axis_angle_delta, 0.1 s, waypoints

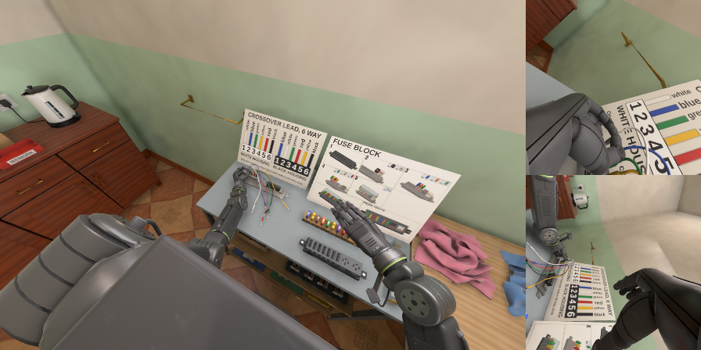R 417 -65 243, 73 27 -63, 11 86 50, 81, tips 13 -10 103, 18 89 104, 3 90 105, -11 90 102, -24 88 86. L 588 383 62, 98 -15 8, -17 -96 21, 0, tips 16 -33 91, 16 -46 93, 5 -38 53, -8 -36 47, -18 -35 43. Base. Head 29 50. Camera 119 37 700, 56 31 -77, 48 -88 0

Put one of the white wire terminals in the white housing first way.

right position: 0.1 0.0 0.0; thumb: 0.0 0.0 0.0; index: 0.0 0.0 0.0
left position: -0.3 -0.2 -0.2; rotation: 0.49 0.39 -0.78 10.1; thumb: 0.1 -1.6 -0.9; index: 0.4 1.5 -1.1; middle: 0.0 0.0 0.1; ring: 0.0 0.1 0.0; little: 0.0 0.0 0.0
base: 0.0 -0.1 0.0
head: -0.1 0.0
